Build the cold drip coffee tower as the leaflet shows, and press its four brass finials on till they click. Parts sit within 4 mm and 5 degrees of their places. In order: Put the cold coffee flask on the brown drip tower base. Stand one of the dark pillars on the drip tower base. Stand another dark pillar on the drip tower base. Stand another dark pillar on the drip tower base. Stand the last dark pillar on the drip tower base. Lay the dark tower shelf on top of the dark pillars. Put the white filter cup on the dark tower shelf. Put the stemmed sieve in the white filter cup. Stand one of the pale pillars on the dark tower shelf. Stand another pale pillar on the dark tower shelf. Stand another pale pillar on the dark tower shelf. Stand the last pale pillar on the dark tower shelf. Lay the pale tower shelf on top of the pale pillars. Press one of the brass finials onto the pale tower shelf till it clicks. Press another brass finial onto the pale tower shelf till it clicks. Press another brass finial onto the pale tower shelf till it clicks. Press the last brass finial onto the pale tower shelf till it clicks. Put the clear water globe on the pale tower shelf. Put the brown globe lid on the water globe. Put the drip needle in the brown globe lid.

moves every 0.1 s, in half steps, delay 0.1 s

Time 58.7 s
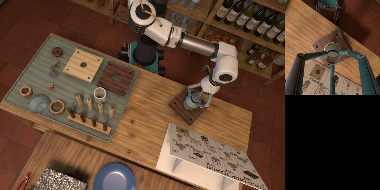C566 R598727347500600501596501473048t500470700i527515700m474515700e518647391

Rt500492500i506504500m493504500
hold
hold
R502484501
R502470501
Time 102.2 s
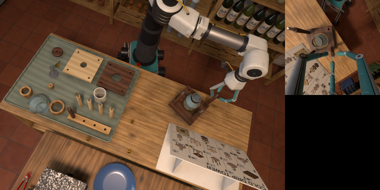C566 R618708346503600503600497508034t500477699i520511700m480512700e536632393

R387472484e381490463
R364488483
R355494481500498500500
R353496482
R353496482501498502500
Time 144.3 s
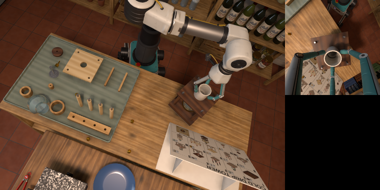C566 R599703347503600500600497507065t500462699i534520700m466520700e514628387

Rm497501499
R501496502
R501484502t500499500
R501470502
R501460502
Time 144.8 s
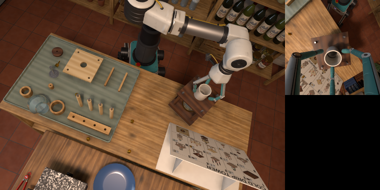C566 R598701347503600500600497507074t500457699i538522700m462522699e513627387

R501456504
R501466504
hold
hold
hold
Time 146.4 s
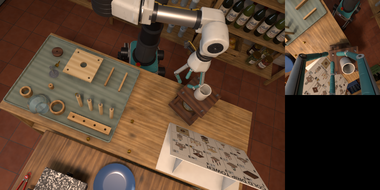C566 R568694352502600500600498508032t500478699i520511699m480511699e478624389

R361530529501498502500t500517494i478488492m521488492
R361530529t500503499i497498499m503499499
R361530529t500494503i507504503m494504503
R361532529t500490504
R360530527501498502500
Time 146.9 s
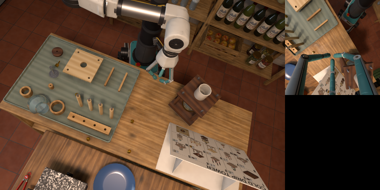C566 R539700358502600500600498509024t500480699i515509699m484509698e453627399

R360530527e388502580
R361530529
R361530529
R360530527501498502500
R360530527
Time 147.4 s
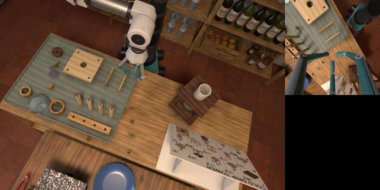C566 R511707363502600500599498510029t500479700i518510699m482510699e432628416

R360530527
R361530529
R361530529
R361530529501498502500e441486598
R360528527
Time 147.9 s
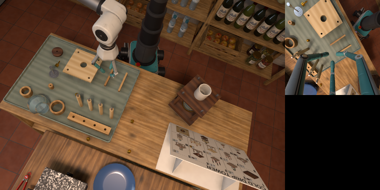C566 R486713368501600500599499511029t500479700i518510699m482510699e420628432

R360530527
R360530527
R360530527
R360528527499498502500
R360528527
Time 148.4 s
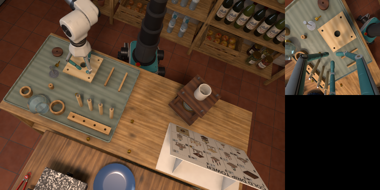C566 R455720374501600500599499512029t500479700i518510699m482510699e410625453

R358528528
R361530529
R365528528
R375528527
R402534522
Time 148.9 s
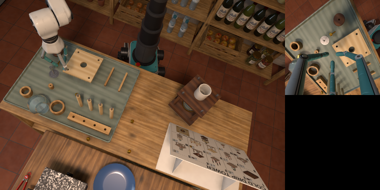C566 R427726379501600500599499513029t500479700i518510699m482510699e407623465

R434538515499498502500
R465532510
hold
hold
hold
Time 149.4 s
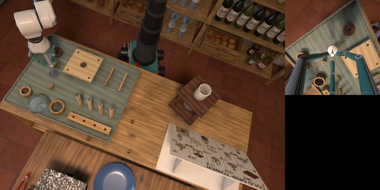C566 R415733382500600500599500513029t500479700i518510699m482510699e407623467

hold
R504508499
R504520499
R504530499
R504532501
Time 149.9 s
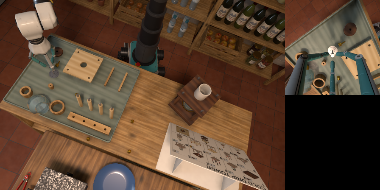C566 R416735381500600500599500513029t500479700i518510699m482510699e407624465

hold
R503512503
hold
hold
hold
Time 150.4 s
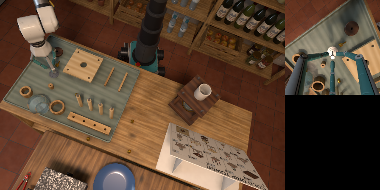C566 R416739381500600500599500513029t500479700i518510699m482510699e407625464

hold
Rt500510500i492495500m508495500
hold
Rm507496500
hold
Rt500502500i497499500m503499500
Rt500503499i495498499m504498500
Rt500504499i494498499m505497500
Rt500504498i493497498m506497499
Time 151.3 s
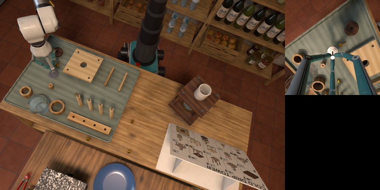C566 R416739381500600500599500513011t500489700i510506700m490506701e407625464

Ri492496498m507496498
Rt500505498i492496497m507496496
hold
hold
hold
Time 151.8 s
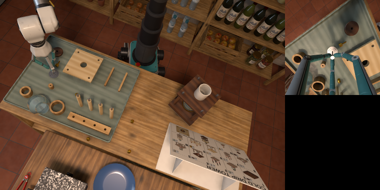C566 R416739381500600500599500513010t500489699i510506700m490506700e407625464

R502480501
R502462501
R502442501
R503436503
R503450503
hold
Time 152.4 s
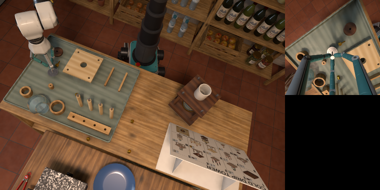C566 R416731381500600499599500513010t500489699i510506700m490506700e407622467

R502486501
hold
hold
hold
R513480501
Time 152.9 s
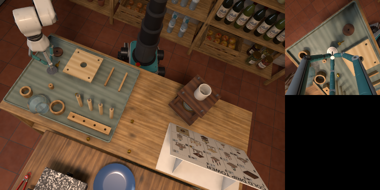C566 R416729381500600499599500513010t500489699i510506700m490506700e407622468

R530464498
R564452490
R594452486502502499500
R621454480
R635456478e510506447
